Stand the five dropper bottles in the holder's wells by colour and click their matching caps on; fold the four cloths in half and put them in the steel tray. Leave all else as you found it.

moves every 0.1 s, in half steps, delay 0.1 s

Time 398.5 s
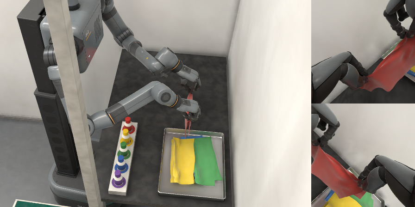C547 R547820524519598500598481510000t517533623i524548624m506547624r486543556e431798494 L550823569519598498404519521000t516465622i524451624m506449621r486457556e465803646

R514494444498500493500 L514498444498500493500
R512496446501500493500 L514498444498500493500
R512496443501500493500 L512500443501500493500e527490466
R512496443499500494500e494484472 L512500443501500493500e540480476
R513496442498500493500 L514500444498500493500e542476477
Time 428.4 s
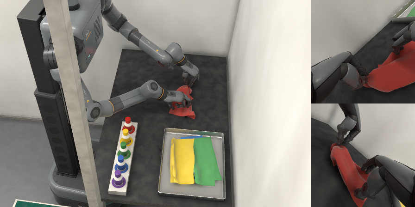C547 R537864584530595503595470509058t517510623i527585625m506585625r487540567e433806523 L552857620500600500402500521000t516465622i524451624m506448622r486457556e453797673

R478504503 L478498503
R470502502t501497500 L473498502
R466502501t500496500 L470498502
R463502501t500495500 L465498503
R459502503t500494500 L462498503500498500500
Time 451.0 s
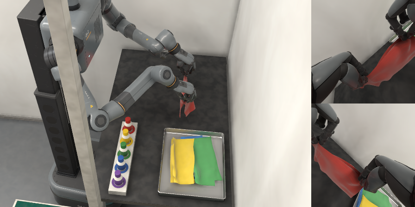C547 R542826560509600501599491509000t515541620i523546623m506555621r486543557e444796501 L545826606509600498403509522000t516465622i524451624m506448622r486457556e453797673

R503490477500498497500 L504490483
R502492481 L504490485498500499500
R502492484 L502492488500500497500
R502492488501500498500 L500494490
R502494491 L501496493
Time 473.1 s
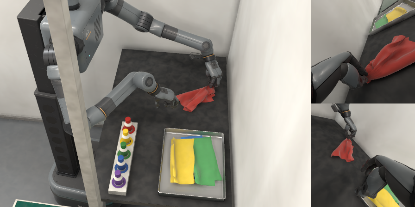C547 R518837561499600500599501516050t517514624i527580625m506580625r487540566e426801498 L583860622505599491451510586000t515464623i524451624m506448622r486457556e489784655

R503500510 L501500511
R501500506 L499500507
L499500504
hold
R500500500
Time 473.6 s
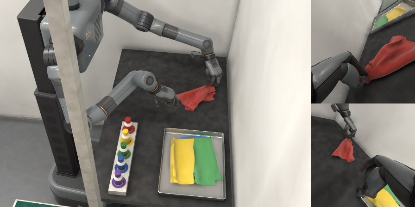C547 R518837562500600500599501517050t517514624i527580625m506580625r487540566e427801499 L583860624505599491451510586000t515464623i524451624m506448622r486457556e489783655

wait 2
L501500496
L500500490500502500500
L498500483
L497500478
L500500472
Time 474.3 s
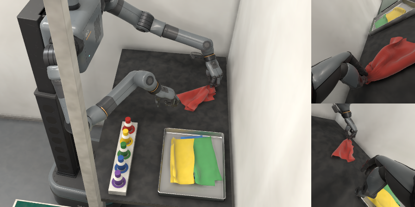C547 R518837562499600500599501517050t517514624i527580625m506580625r487540566e427801499 L583860620505599491451510587000t515464623i524451624m506448622r486457556e489784654

R498500499 L499500466
R497500498 L497498462
R495500493 L497500459
R492498491 L496500456500502500500
R489498488 L495500455
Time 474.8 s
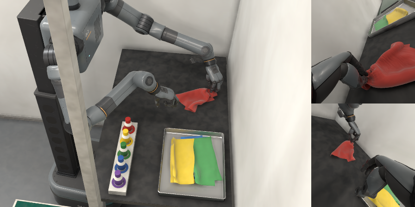C547 R517837561499600500599501517050t517514624i527580625m506580625r487540566e426801499 L582860611505599491451510587000t515464623i524451624m506448622r486457556e489785652

R488498486 L495500455
R487498484 L494500457
R487498484 L494500457500502500500
R487498484 L494500457
R486498486 L495500455
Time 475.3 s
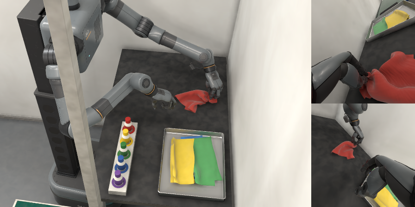C547 R514837557500600500599500517050t517514624i527580625m506580625r487540566e422800496 L581861599504600491453510588000t515464623i524451624m506448622r486457556e489786647

R486498486 L494500457
R487498484 L494500459500502500500
R487498484 L494500462
R489500488 L495500465
R490500490 L495500468
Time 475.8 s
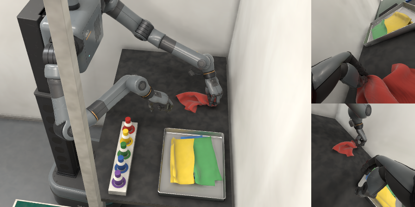C547 R510836553500600500599500517050t517514624i527580625m506580625r487540566e417799493 L579861587504600491454510588000t515464623i524451624m506448622r486457556e489787642

R490498490 L498500473
R492498491 L497500475498502499500
R495500493 L496500479
R497500495 L497500485
R495498496 L499500489
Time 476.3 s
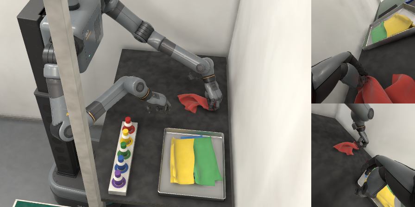C547 R508836551500600500599500516050t517514624i527580625m506580625r487540566e414798491 L578861580505599491455510588000t515464623i524451624m506448622r486457556e489787637

R497498498 L499500492
hold
R498502499
hold
hold
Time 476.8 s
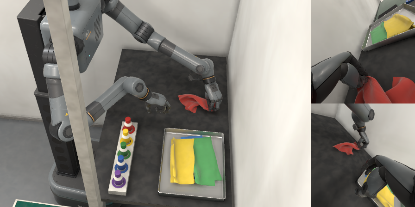C547 R507836550499600500599501517050t517514624i527580625m506580625r487540566e414798490 L578861579505599491455510588000t515464623i524451624m506448622r486457556e489787637

Li499515493
L500498500t504486494i500503498m500498499r500501502
L500496500t502505500i501487501m500485502r500503506
Lt502519502i502477501m500478503r500501507
L500498500t501523502i502474499m500479502r500500507
L500498500t500517501i502483499m500487501r500500506
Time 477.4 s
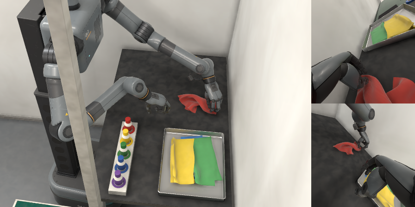C547 R507836550499600500599501516050t517514624i527580625m506580625r487540566e414798490 L578860579505599491455511588031t517477624i526431625m506428625r487459563e489787637

L500496500t500507500i501492499
hold
L497498500
L498496499
L500498500
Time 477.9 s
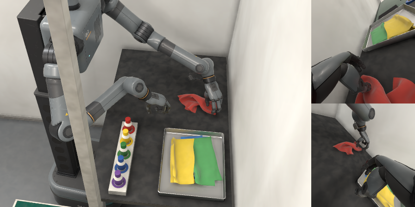C547 R507836550499600500599501517050t517514624i527580625m506580625r487540566e414798490 L578859579505599491455510588045t517484624i526423624m506423625r487460567e489787638

hold
hold
L500498500
hold
hold
L499494502
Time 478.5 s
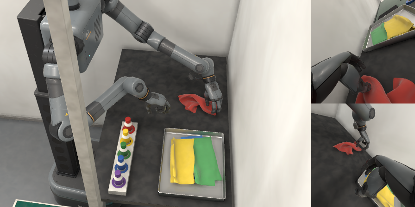C547 R507836551499600500599501517050t517514624i527580625m506580625r487540566e414798490 L578859579505599491455511588045t517484624i526423624m506423625r487460567e489787638

L498488503500498500500
L495480503
L493472505500498500500
L491466508500496500500
L484462510502494501500
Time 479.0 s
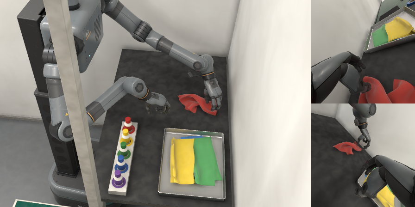C547 R507836550499600500599501517050t517514624i527580625m506580625r487540566e414798490 L577853580505599491453511587045t517484624i526423624m506423625r487460567e486789643

L472468519502488501500
L462478526503484502500
L457486532503482502500
L454490532503480502500
L453494534503480502500
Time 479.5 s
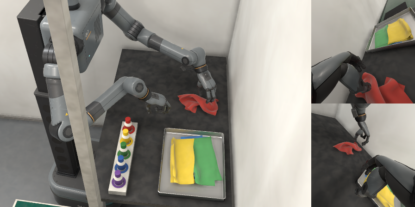C547 R507836551499600500599501517050t517514624i527580625m506580625r487540566e414798490 L567847588505600494440507579045t517484624i526423624m506423625r487460567e474796653

L454496532503482502500
R502500501 L454498532503482502500
R503502502 L452500531505482504500
R507506508 L454506532505482504500
R508508512 L456510529502484504500
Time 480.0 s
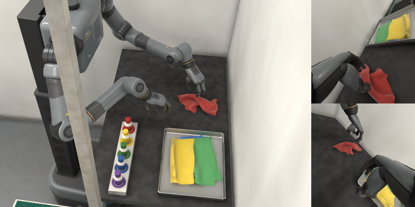C547 R508837551499600500599501517050t517514624i527580625m506580625r487540566e415798491 L554847597503600498426503568045t517484624i526423624m506423625r487460567e458801660

R512510514 L463514524502488504500
R514510514500500497500 L468516521503490502500
R513510513 L471516518502490501500
R508510512 L474514513502492501500
R507508511 L480512512502494501500
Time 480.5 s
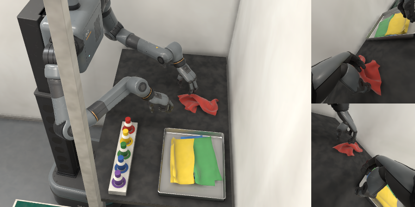C547 R511839555501600500599500517050t517514624i527580625m506580625r487540566e417800494 L545851603501600500420501560045t517484624i526423624m506423625r487460567e448803662

R507508508 L483510509500494503500
R506504505 L488506508
R505502504 L491504505502498501500
R503502502 L496504502500498500500
hold
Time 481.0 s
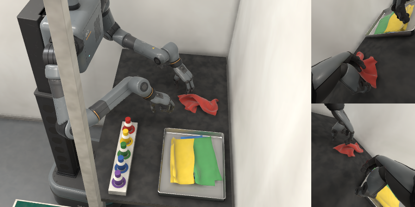C547 R513841556501600500599500517050t517514624i527580625m506580625r487540566e419801495 L542852605500600500418500557045t517484624i526423624m506423625r487460567e444804662

hold
hold
R497500495e499496489 L502502494
R493500489 L506504489
R489500481 L508506483
R487500474 L510510477
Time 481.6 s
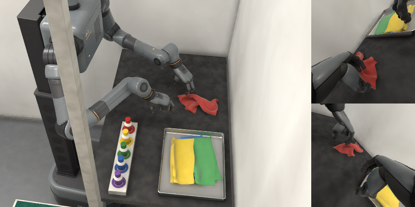C547 R512841555501600500599499517050t517514624i527580625m506580625r487540566e419800494 L542853603500600500418500557045t517484624i526423624m506423625r487460567e445804661

R485498470502498501500 L513512474
R482500468 L515514471
R484500469 L515518471
R487500474 L514522476
R491500485 L508526483
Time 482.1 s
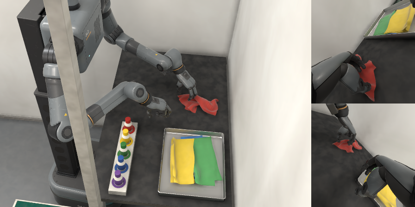C547 R508841547500600500598500517050t517514624i527580625m506580625r487540566e411796487 L546857595500600500418500557045t517484624i526423624m506423625r487460567e451805655

R497500495 L505526494
L502526497
L501522498
L501514498
L501508498
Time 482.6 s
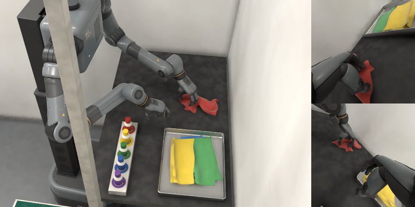C547 R507841545500600500598500517050t517514624i527580625m506580625r487540566e411796487 L547864594500600500418500557045t517484624i526423624m506423625r487460567e452805652

hold
L500502500
hold
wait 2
L500502500
hold
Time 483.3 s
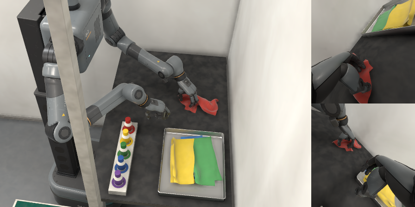C547 R507841545500600500598500517050t517514624i527580625m506580625r487540566e411796487 L547865594500600500418500557045t517484624i526423624m506423625r487460567e452806652

L500504500
L500504500
L500504500
L500504500
hold
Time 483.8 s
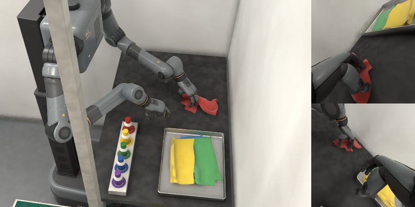C547 R507841545500600500598500517050t517514624i527580625m506580625r487540566e411796487 L548866594500600500418500557045t517484624i526423624m506423625r487460567e452806652

L498504499
L498504493
L496504489
L495504481
L494504472
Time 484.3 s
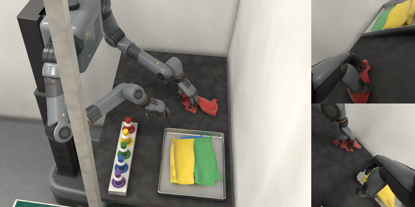C547 R507841546500600500598500517050t517514624i527580625m506580625r487540566e411796487 L547867591500600500418500557044t517484624i526423624m506423624r487460567e452806651

L492504468
L492504468i500500501
L492504465
L492504465t500499500
L492504465
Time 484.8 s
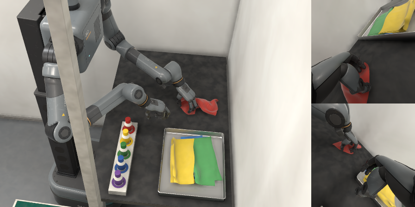C547 R507841546500600500598500517050t517514624i527580625m506580625r487540566e411796487 L545867583501600500418500557044t517484624i526424625m506424624r487460567e452807645

L492504465i500499500m500498501
L491504467
L491504467i500498500
L494504472
L494504475i500498500
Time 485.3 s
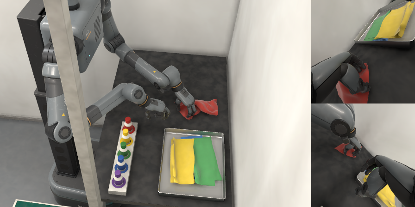C547 R507841546500600500598500517050t517514624i527580625m506580625r487540566e411796487 L544867575500600500418500557044t516484624i526424625m506423625r487460567e452807640

L495504481
L497504488
Lt501499499
hold
L497502498t502499500i500498500
Lt501500500m500498500
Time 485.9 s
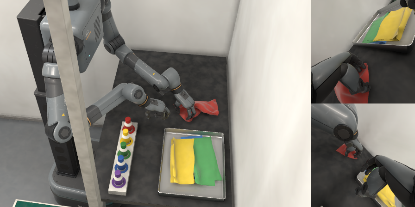C547 R507841546500600500598500517050t517514624i527580625m506580625r487540566e411796487 L543867573501600500418500557043t517483623i526423625m506423625r487460567e452807639

L500500500500500500500t500500501
L500498500
L497494500e507498511
L498488503502500501500t499500500i500501500m500501500e508498519
L497482508e508498522
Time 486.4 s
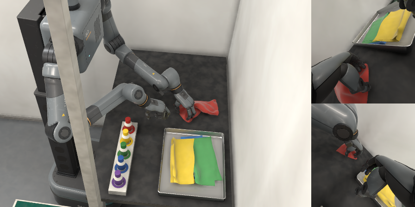C547 R507841545500600500599500517050t517514624i527580625m506580625r487540566e411796487 L543866573500600500418500557045t517483624i526422625m506421625r487460567e453807641

L494476511e503498522
R500500500 L492474517
L490474523
L488478528499500502500
L486482527
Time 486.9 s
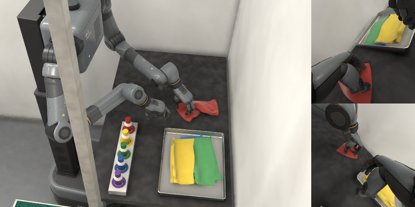C547 R507841545500600500598500517050t517514624i527580625m506580625r487540566e411796487 L541859577500600500418500557044t517483624i526423625m506423625r487460567e451807647

L488484528
L487484526
L490488523
L491490518
L492492517
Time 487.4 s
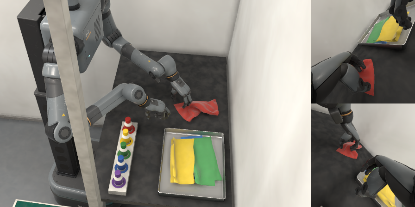C547 R507841545500600500598500517050t517514624i527580625m506580625r487540566e411796487 L537855584500600500417500557044t517483624i526423625m506423625r487460567e447806653

L496492512
L497494508
L496498505
hold
L500500500
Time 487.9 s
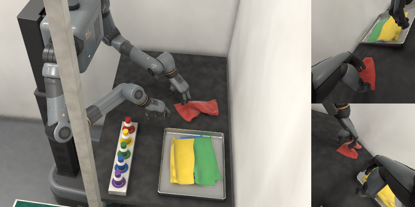C547 R507841545500600500598500517050t517514624i527580625m506580625r487540566e411796487 L536854587500600500418500557044t517483624i526423625m506423625r487460567e445806655

hold
Lt500501500
L502502501500496500500t500502500i500498500m500498500
L503504502500490500500
L503508505500484500500
L505512507500478500500
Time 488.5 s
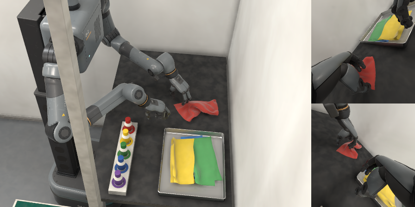C547 R507841545500600500598500517050t517514624i527580625m506580625r487540566e411796487 L537855587499600500414499551047t516485624i526421625m506421625r487460567e444807653

L508514506500474500500
L509518507501472498500e490504477
L508518509501470498500e496502489
L508518509500468500500e504500495
L508520506500474500500e507500498
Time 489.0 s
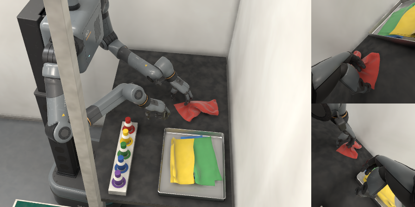C547 R507841545500600500598500517050t517514624i527580625m506580625r487540566e411796487 L539859590500600500403500525047t516485624i526421625m506421625r487460567e443808648

L506520505501482498500e506500499
L505520504501488498500e504500498
L502518501500494500500
L500516500
L502512501
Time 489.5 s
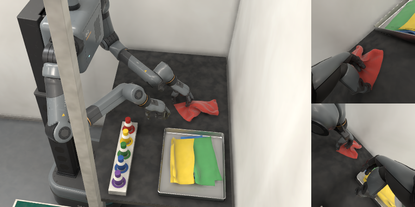C547 R507841545500600500598500517050t517514624i527580625m506580625r487540566e411796487 L540865590500600500401500515047t516485624i526421625m506421625r487460567e444808647

L502506501
hold
hold
L499502502500498500500
L499504502
L500506500500500500500
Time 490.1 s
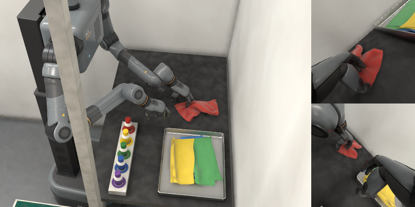C547 R507841545500600500598500517050t517514624i527580625m506580625r487540566e411796487 L540866590500600500401500514047t516485624i526421625m506421625r487460567e443808647

L500506500
L500504500
L500504500
L500506500
L500508500
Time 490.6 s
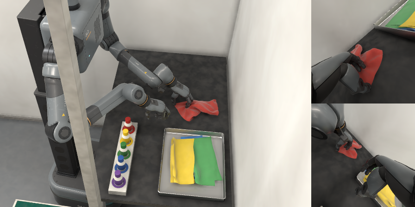C547 R507841545500600500598500517050t517514624i527580625m506580625r487540566e411796487 L540867590501600500401501515048t516485624i526421625m506421625r487460567e444808647

L500510500
hold
Lt501500500
L499508502
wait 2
Lt501496500i500503500m500503500
Lt500495500i500505500m500505500
Lm500505500
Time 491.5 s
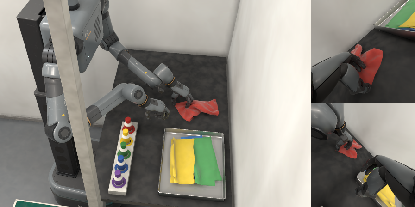C547 R507841545500600500598500517050t517514624i527580625m506580625r487540566e411796487 L540867590501600500401501515046t516485624i526422625m506423625r487460567e444808647

Lt500495500i500505500m500505500
Lt500495500i500505500m500505500
Lt501495500i500505500m500505500
Lt501499500i499505500m500506500
Li499505500
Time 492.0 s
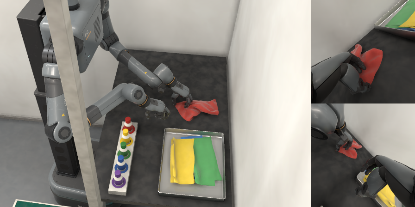C547 R507841545500600500598500517050t517514624i527580625m506580625r487540566e411796487 L540867590501600500401501515040t516484624i526428625m506427625r487460567e444808647

Li499505500m500501500
Li499506500
Li499506500
Li499506500
Li499506500
